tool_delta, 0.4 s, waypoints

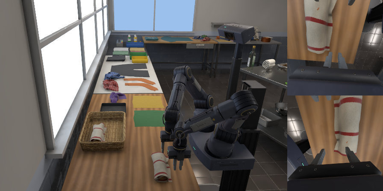R 167 821 1137, 1 100 0, -100 1 -7, 68. L 194 823 991, 0 100 0, 100 0 8, 19. Base. Camera 905, 1 39 92, 100 -2 0

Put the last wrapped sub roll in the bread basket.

R538544492500501501526 L472514471500500500504 B500500500
